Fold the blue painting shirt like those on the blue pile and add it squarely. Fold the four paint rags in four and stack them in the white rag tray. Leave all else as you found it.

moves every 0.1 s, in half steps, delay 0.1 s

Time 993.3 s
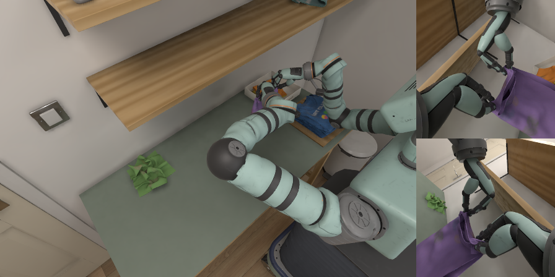C551 R549652434449582527415447500000t513526604i520537604m503537605e626692420 L534652422476580555503557418000t513472604i518460604m503461604e501610324

R471518541509494508500 L474520538509494508500
R471518541509494508500 L472522537509494508500
R472520539509496508500 L473522535509494508500
R473524535509494508500e500504494 L477524533509494508500e503532531
R475526533505494507500e498504493 L477528533505494504500e507528529
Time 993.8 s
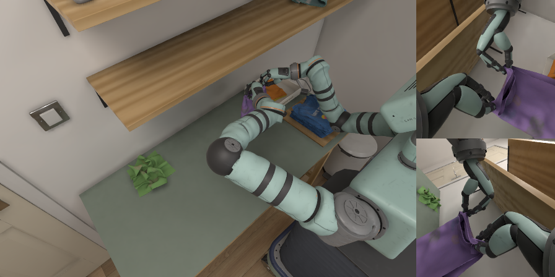C551 R540658446442575531419442490000t513526604i520537604m503537605e626694419 L526659433467573559503564423000t513472604i518460604m503461604e500619331

R475530533500496503500 L479534532500494500500e507530529
R476536532498496499500 L481538526497494495500e507530526
R481538526497496495500 L485538518495496493500e506522521
R494536510494498492500 L497534503492500491500
R505532494491502489500 L512528486491504489500
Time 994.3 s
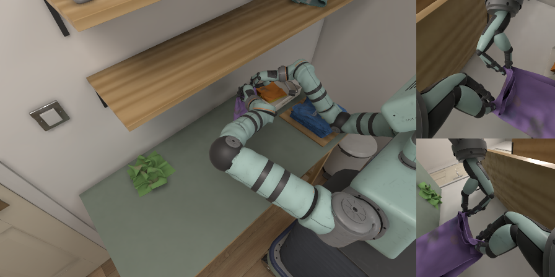C551 R533669454441576527419442487000t513526604i520537604m503537605e626694419 L520670440466576556508562422000t513472604i518460604m503461604e501624336

R518526476487504487500 L519524471489506488500
R525526464487506487500 L524524465486506488500
R529526462487506487500e522516495 L524526465486504488500
R529526462487506487500e532510506 L523528467487504487500
R528528463486504488500 L524528468487506487500
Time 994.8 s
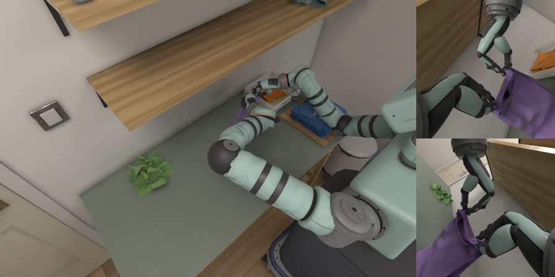C551 R539677447452585520413452497000t513525604i520537604m503537605e632698418 L526678432478585549511552415000t513472604i518460604m503461604e500625333

R528528463486504488500 L525528467486506488500
R526528462487504487500 L527526465486504488500e500496497
R526528462487504487500 L526526462486504488500
R529526462486504488500 L528528463488506490500
R529528462488504490500 L527530465488506490500
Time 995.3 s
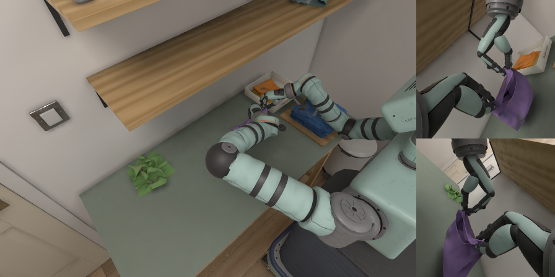C551 R547686437463592512408462507000t513525604i520537604m503537605e637703414 L533687423490592539512540409000t513472604i518460604m503461604e498625331

R528530463488504490500 L525528467488504490500
R527530465489504491500 L525530467489504491500
R527530465491502492500 L525532467491504492500e497512500
R527530465492502494500 L525530467492502494500e497514500
R527532465492502494500 L525532467492502494500e496518499
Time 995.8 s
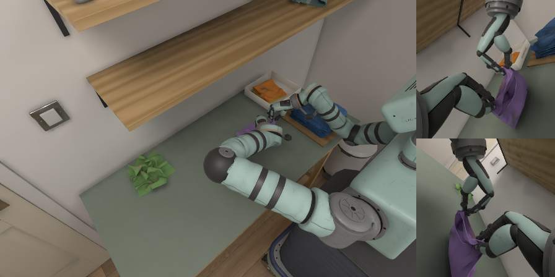C551 R555696427471596503405471513000t513525604i520537604m503537605e643709409 L541696414500595530511530405000t513472604i518460604m503461604e497629330

R527534465492502494500 L525532467492502494500e497520503
R525534467492502494500 L525534467492504494500
R525534467491502492500e519520471 L523534470491504495500
R524534465491504492500 L523534470491502495500
R524534465492504494500 L524536468492502494500
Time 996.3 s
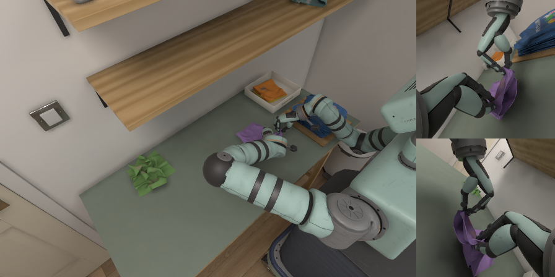C551 R562706418477597497404478518000t513525604i519537604m503537605e650715401 L547706405506597522510522403000t513472604i518460604m503461604e496635331

R524536468494502492500 L523534470491502495500
R523538470493500489500 L522534471490502497500
R523538472493500489500 L523538472488500495500
R522538471493500489500 L523538472488500495500e507522514
R520536473495500491500 L520534473490500497500e507518514
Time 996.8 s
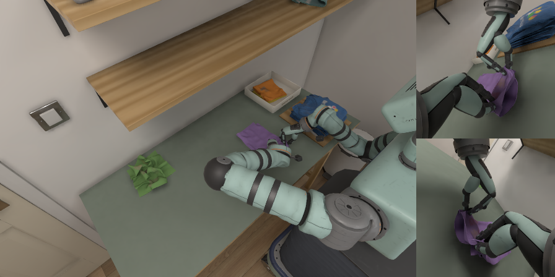C551 R569717409486599491403488521000t513525604i519537604m503537605e657718394 L554717397511599513510512401000t513472604i518460604m503461604e497642333

R518532476496498492500 L518528476491500498500
R514524480495498493500 L513522482493500499500
R509516486497500495500 L510516488496500499500
R506506492 L506508492
R503500497 L503500497498500499500
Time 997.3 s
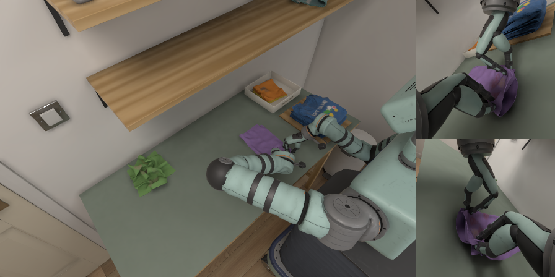C551 R573725404492599488402495520000t513525604i519537604m503537605e660720391 L558725392513599507511505401000t513472604i518460604m503461604e498646334

hold
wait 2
R501496498
R501498498 L501498498
R501502498 L501502498503500500500
R503508500503498500500e502500491 L500508497
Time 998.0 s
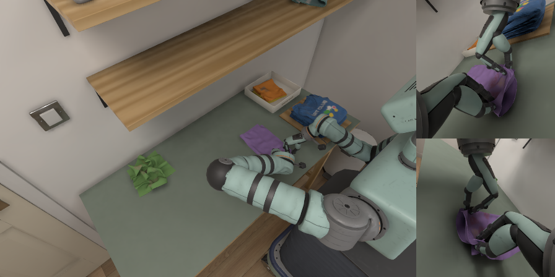C551 R573725404492599488402495520000t513525604i519537604m503537605e661720390 L558725392514599507511506401000t513472604i518460604m503461604e498647334

R503512500506498500500 L500512497504500498500
R503514500507498498500 L501512496505500497500
R503516500507496498500 L500514494505500497500
R503514500506498500500 L500512497504500498500
R503510500503498500500 L501508498504500498500
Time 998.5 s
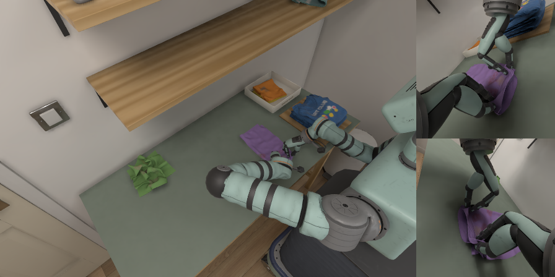C551 R573730404493600493402495518000t513525604i519537604m503537605e663720388 L557729392516598511511509401000t513472604i518460604m503461604e497652331

R503506500503498500500 L501504498
L501502498
hold
R503500500
hold
R504500498t500509498i498497499m501501500
R507500498t500500499i499509502m500512501
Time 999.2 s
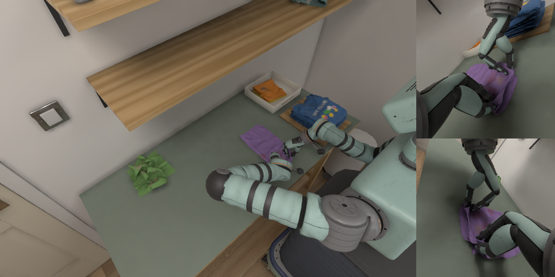C551 R573730404494600494402495517000t513525604i519537604m503537605e663720388 L558730392516598512511510401000t513472604i518460604m503461604e497654330

R510500498t500490500i500522503m499524501
R510498498502500501500t500486501i500529502m500524501
R510498498t500487501i499524499m501519500
R510498498t500490500i498519496m501517498
R510498498t500491500i499506499m500507500
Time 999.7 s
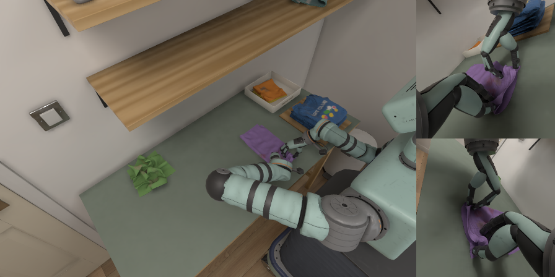C551 R576730404493600495402494517035t513516604i518565606m504563605e666720388 L558730392516598512511510401000t513472604i518461604m503461604e497654330

R510500498503502500500i499500500m500502500
R510500498t500495500i500497501
R510498498
R510498498
R510498498502500501500
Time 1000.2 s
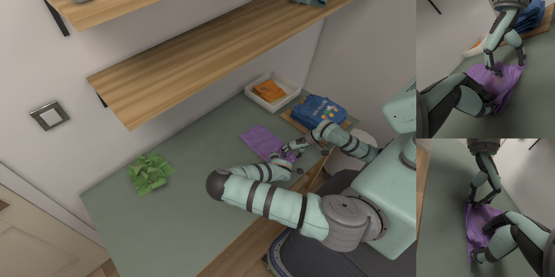C551 R578730404493600496402494517044t513511604i517567605m504567605e668720387 L558730392516598512511510401000t513472604i518461604m503461604e497654330

R511498496
R511500496502500501500t499497500
R510498498
R510498498t499497500
R510498498
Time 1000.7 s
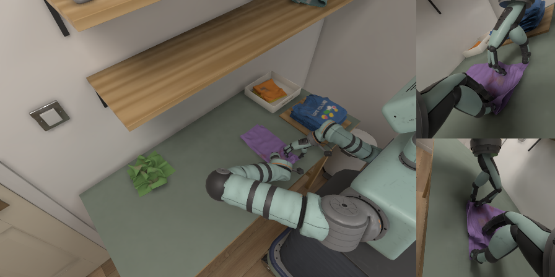C551 R580730403493600497402493517044t513511604i518567605m504567605e670720386 L558730391516598512511510401000t513472604i518461604m503461604e497654330

R511498499t499498500
R514496499
R518492497t500502500
R521486497
R521484497t501503500
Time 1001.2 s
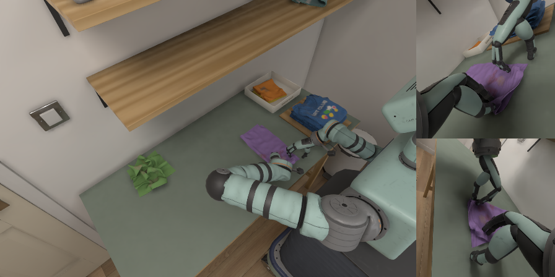C551 R584730403493600497402493517045t512510604i518567605m504567605e674719385 L558730392516598512511510401000t513472604i518461604m503461604e497654330

R520482498
R517480499
R513480497
R510484498
R506488500
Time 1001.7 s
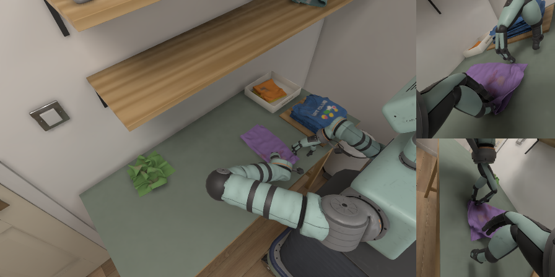C551 R588725403492600497402493517042t513512604i518567605m504567605e677718387 L558730392516598512511510401000t513472604i518461604m503461604e497654330

hold
hold
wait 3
R500498500
hold
hold
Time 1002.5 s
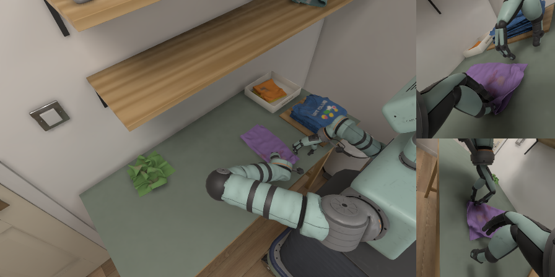C551 R589724403493600497402493517042t513512604i518567605m504567605e676718387 L558730392516598512511510401000t513472604i518461604m503461604e497654330

hold
R495498496501500498500t500501500i500499500e488504495
R488498495t500505500i500497500m500499500
R481498495503502497500t500502500i500498500m500498500
R478500492501504496500t500502500m500499500
R477500494501504496500t500506500i500496500m500497500
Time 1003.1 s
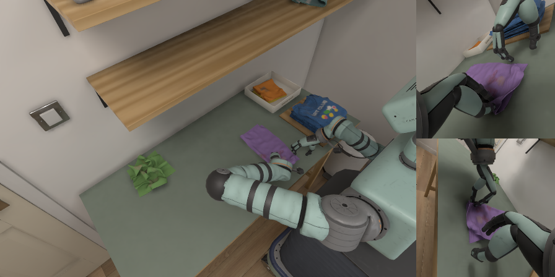C551 R585725402495600498402495518038t513515604i517565605m504566605e671719387 L558730392516598512511510401000t513472604i518461604m503461604e497654330

R478502495501504496500t499500500i500499500m499500500
R483510499t500499500m500499500
R486518501i500502500
R492518501500500500500
R497518500
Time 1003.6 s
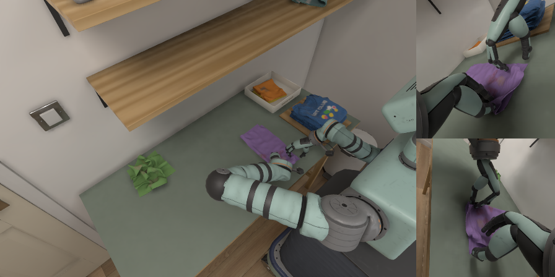C551 R580728402497600499402498521036t513515604i518564605m504565605e667720386 L558730392516598512511510401000t513472604i518461604m503461604e497654330

R500514500
R501510498
hold
hold
hold
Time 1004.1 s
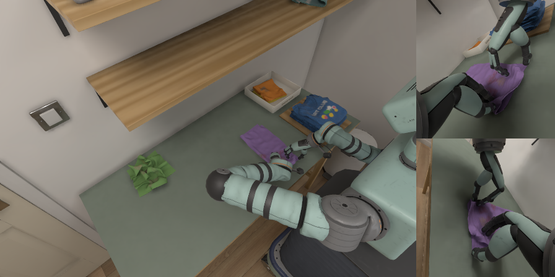C551 R580731402497600499402498521037t513515604i517564605m504565605e668720386 L558730392516598512511510401000t513472604i518461604m503461604e497654330

R498504499t500504500i500495500m500496500
R496504499
R494504500i500495500m500496500
R494504500t501500500i500495500m500496500
R494504500i500495500m500496500
R494504500i500495500m500496500
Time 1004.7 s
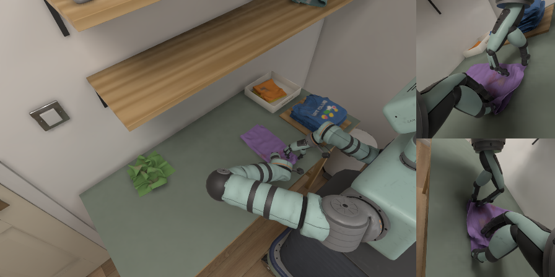C551 R579731402498600499402498521034t512512604i517558605m504559605e666720387 L558730392516598512511510401000t513472604i518461604m503461604e497654330

R494504500t501502500i500495500m500496500
R494504500t501502500i500495500m500496500
R494504500i500495500m500496500
R494504500i500495500m500496501
R494504500i500495500m500496501
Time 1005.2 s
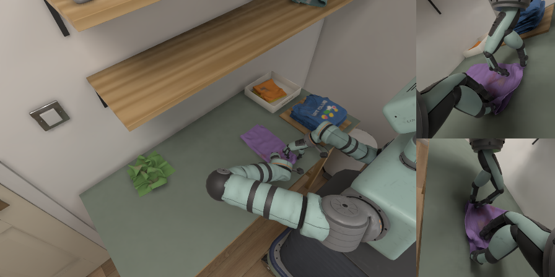C551 R577731403497600499402498521029t512509604i517550605m504552605e665720387 L558730391516598512511510401000t513472604i518461604m503461604e497654330

Ri500495500m500496500
R498504499i500495500m500496500
R500504500i500494500m500495500
Ri501494499
Ri501497499m500495500
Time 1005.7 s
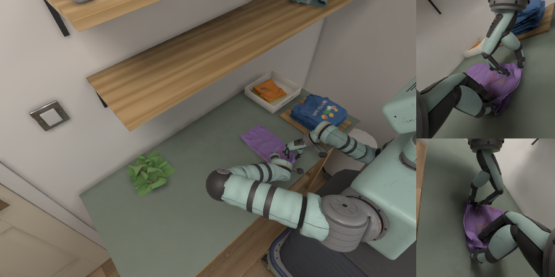C551 R576731403497600499402497521021t513511604i518544606m504546605e664720387 L558730392516598512511510401000t513472604i518461604m503461604e497654330

Ri500499499m500495500
Rm500495500
Rm500497500
Rt501512499i499495499m500499499
Rt501521497i499490496m500497498
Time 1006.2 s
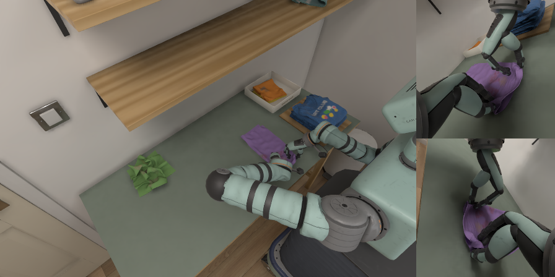C551 R576731403497600499402498521016t513513604i517542605m504541605e664720387 L558730391516598512511510401000t513472604i518461604m503461604e497654330

Rt502526494i499486494m500494497
R500502500
Rt501515496i499491496m501494498
R500500500
R500498500
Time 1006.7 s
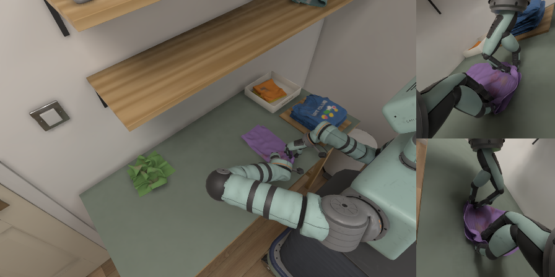C551 R576731403497600499402498521000t513524603i518537604m504537604e664720387 L558730392516598512511510401000t513472604i518461604m503461604e497654330

Rt501516495i498491495m500495498
hold
hold
Rt501515496
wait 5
R501494498t501513496i498491496m499496498 L501494498
R501486498i499492496 L501488498
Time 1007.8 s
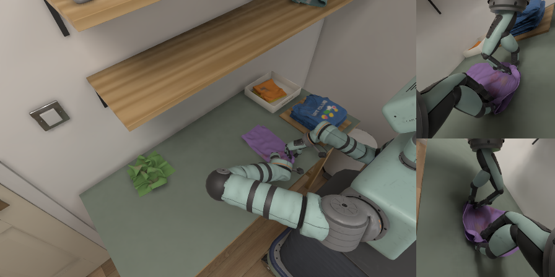C551 R576731403497600499402498521000t513525604i518537604m505537605e664720387 L558730391516598512511510401000t513472604i518461604m503461604e496654330

R500478500499500502500t501512497m499496498 L501482498
R501472498497500503500t501512497i499494497 L501478498t501491497
R503470500496502507500 L501474498502502501500e499474504
R502468501494502510500t502512497m500497498 L501472498503502503500e499474504
R499470502494502510500 L503472500502502504500e499478502
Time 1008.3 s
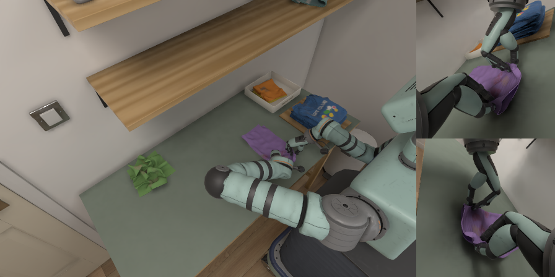C551 R575724403492600495403493522000t512523604i516536603m504537605e662720389 L558724391516598513510512401000t513472604i518461604m503461604e496648330

R497472503494502510500 L502472501502502504500e500482500
R497474503495500509500 L503474500503502503500e499478502
R497478503495500509500 L503476500503502503500e499482502
R497484503496502507500 L502480501502502501500
R499488502496502505500 L500486500
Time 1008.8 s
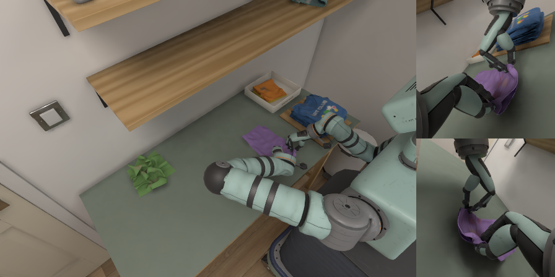C551 R574718404484598491404487523000t512523604i516536603m504537605e662720389 L558718392513598515508514401000t513472604i518461604m503461604e496644331

R500492500 L501490498
Rt501511497
hold
hold
R500490500502500501500 L500490500502500501500
R499480502503498503500 L500480500503500503500
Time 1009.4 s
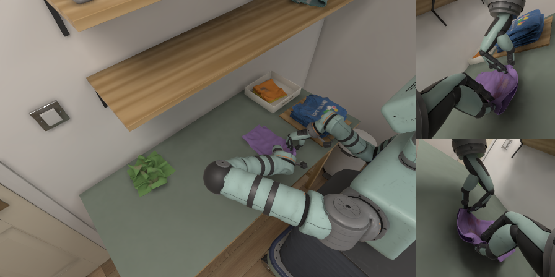C551 R574717404483598490404486524000t512523604i516536603m504537605e661720390 L558717392513598515508514401000t513472604i518461604m503461604e496643330

R499470502503498503500e484496510 L500470500505498504500
R496462502505498504500 L499464502505498504500
R495456503507498504500 L497456503505498504500
R496452505507498504500 L495452503506498505500
R496450505506498505500 L496450505506498505500
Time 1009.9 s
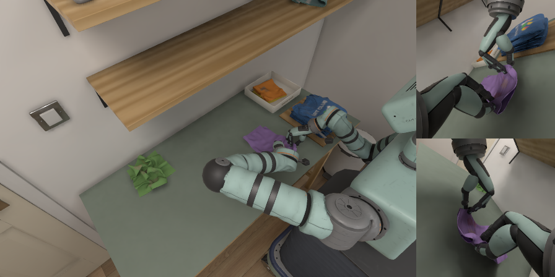C551 R572708406480598494404482521000t512523604i516536603m504537605e656718395 L557708393510598519508518402000t513472604i518461604m503461604e495636329

R495450506506498505500 L496452505506496505500e503462497
R493452505505496504500 L497452503505496504500
R493452505505496504500e470484530 L496452505505498504500
R494450508506498505500e469484531 L495452506506498505500
R492450506506498505500e472480534 L495450506506496505500
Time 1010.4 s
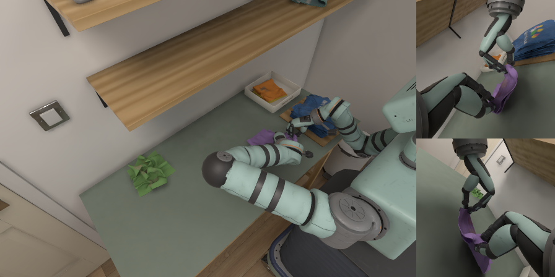C551 R570695408476597498404477518000t512523604i516536603m504537605e649713403 L555695395505597524510524403000t513472604i518461604m503461604e496626327

R492452506505496504500e475476533 L495452506506496505500
R494452508505496504500e475476533 L495452506506496505500
R492452509506496505500e476474532 L495452506505498504500
R492452509506496505500e476472532 L495452506505498504500
R492450509506498505500e476470532 L495450506506496505500
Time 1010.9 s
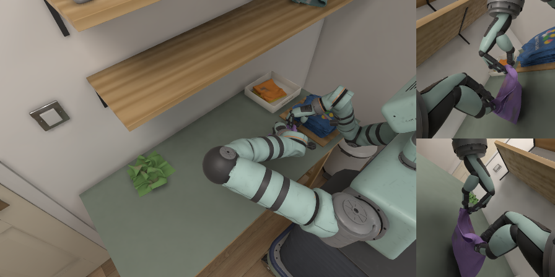C551 R568682410472596502405472513000t512523604i516536603m504537605e642706413 L553682397500596529512529405000t513472604i518461604m503461604e498617324

R492452509506498505500e477470530 L496452507506496505500
R492452506505496504500e477468528 L496452507505496504500
R492450506505496504500e477468528 L494452508505496504500
R494450508505498504500e478466526 L494452508505498504500
R494452508503498505500 L495452506505498504500
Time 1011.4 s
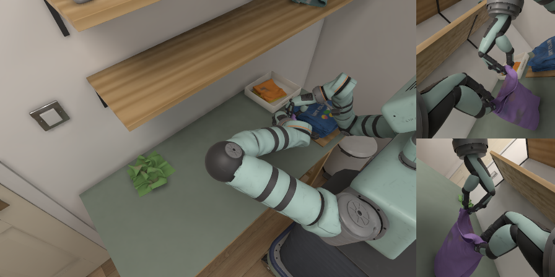C551 R565669413468595506406468509000t512523604i516536603m504537605e635697421 L551669400495594534514534407000t513472604i518461604m503461604e500609321

R492452506503498505500 L495450506505498504500
R492452506505498504500 L494450508505498504500
R494450508505498504500 L494452508505498504500
R494452508505498504500e480466517 L495452506503496503500
R492452506505496504500e477468512 L495452506503496503500
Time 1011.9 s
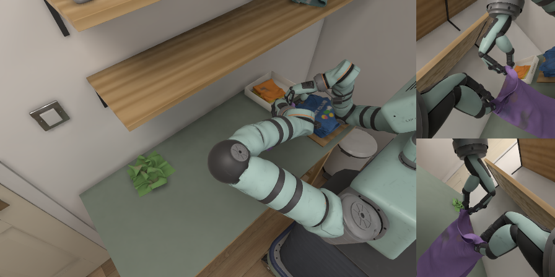C551 R562656416465593509407464506000t512523604i516536603m504537605e630686428 L548656402491592537514538409000t513472604i518461604m503461604e502602316

R492452506e480466515 L495452506505498504500
R494454508502498504500e484468513 L495454506505498504500
R495460506503498505500e485474508 L496460505503498503500
R497468503e488480505 L496468505503498503500
R499476502 L499478502
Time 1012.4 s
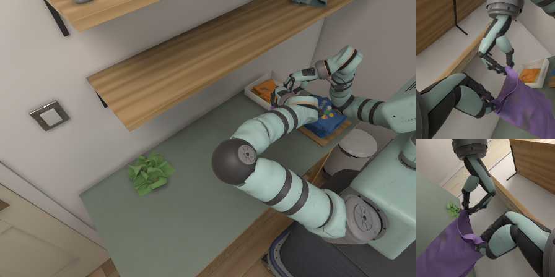C551 R560645418462592510408461502000t512523604i516536603m504537605e626677432 L546645404488591539516541410000t513472604i518461604m503461604e504598313

R500486500502500501500 L500486500
hold
R501498498
hold
hold
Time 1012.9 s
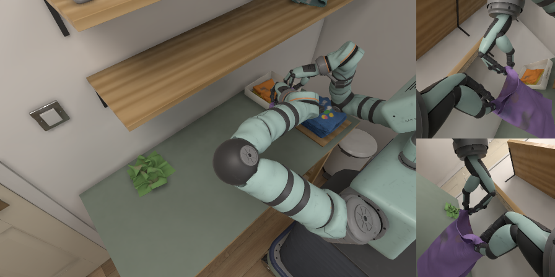C551 R559643418461592511408461502000t512523604i516536603m504537605e626676432 L546643404487591540516542410000t513472604i518461604m503461604e505597313

hold
hold
hold
hold
hold
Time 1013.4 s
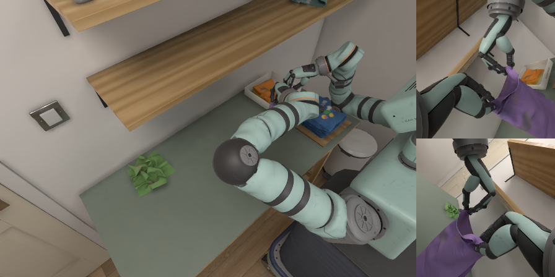C551 R559643418461592511408461502000t512523604i516536603m504537605e626676432 L546643404487591540516542410000t513472604i518461604m503461604e505597313

hold
hold
hold
hold
hold
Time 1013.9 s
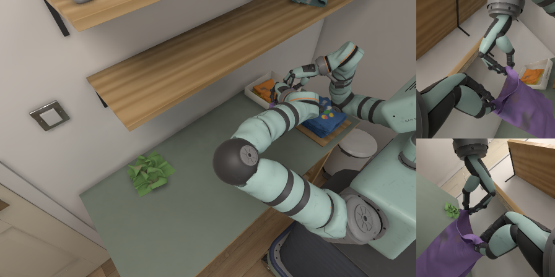C551 R559643418461592511408461502000t512523604i516536603m504537605e626676432 L546643404487591540516542410000t513472604i518461604m503461604e505597313

hold
hold
hold
Le485528511
Le468562523
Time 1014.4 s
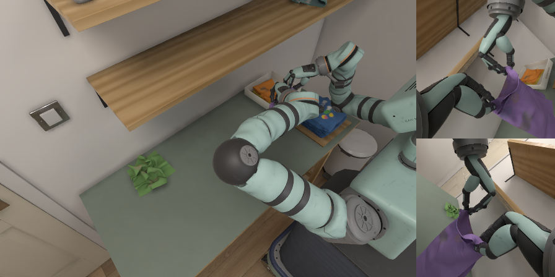C551 R559643418461591511408461502000t512523604i516536603m504537605e626676432 L546643404487591540516542410000t513472604i518461604m503461604e503599314

L501498498e461584530
Le465592533
Le474594538
Le482596540
L504498498e491604545
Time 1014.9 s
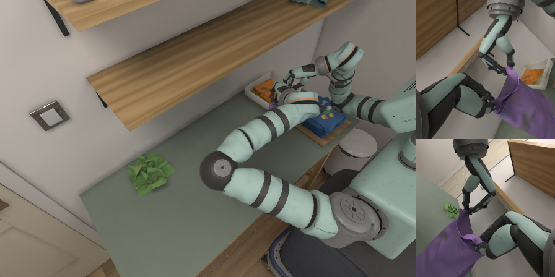C551 R559643418461592511408461502000t512523604i516536603m504537605e626676432 L546643404487591540516541410000t513472604i518461604m503461604e495623323

Le502612551
Le515614554
Le528616557
Le542614559
Le559610560
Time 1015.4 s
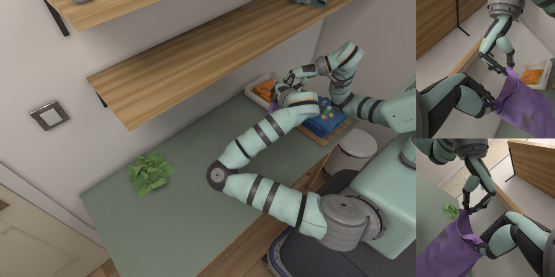C551 R559643418461592511408461502000t512523604i516536603m504537605e626676432 L546643404488591540516541410000t513472604i518461604m503461604e500653337

Le554582545
hold
hold
hold
hold
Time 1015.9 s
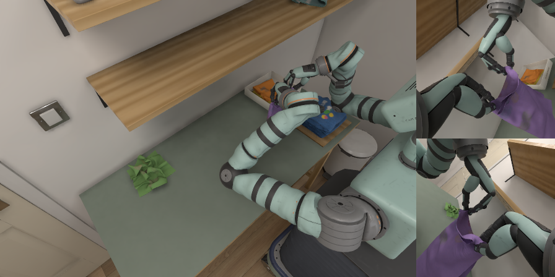C551 R559643418461591511408461502000t512523604i516536603m504537605e626676432 L546643404487591540516542410000t513472604i518461604m503461604e507663343

L501496498
hold
hold
hold
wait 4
B501496500
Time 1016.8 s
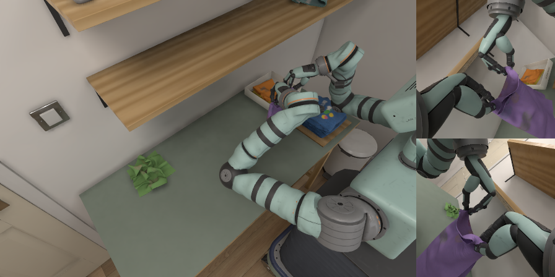C551 R559643418461592511408461502000t512523604i516536603m504537605e626676432 L546643405487591540516542410000t513472604i518461604m503461604e507663343

B502486500
B502474500
B503463500
B505454500
B506447500
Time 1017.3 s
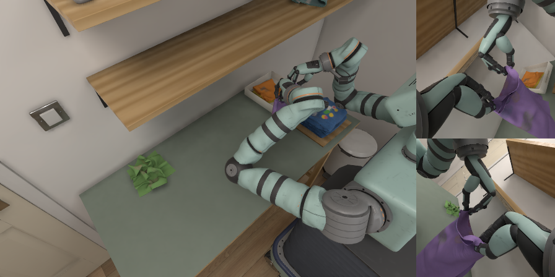C551 R568643427461592511408461502000t512523604i516536603m504537605e638677443 L555643413487591540516542411000t513472604i518461604m503461604e518663355

B507441500
B507437500
B507436500
B506437500
B506440500
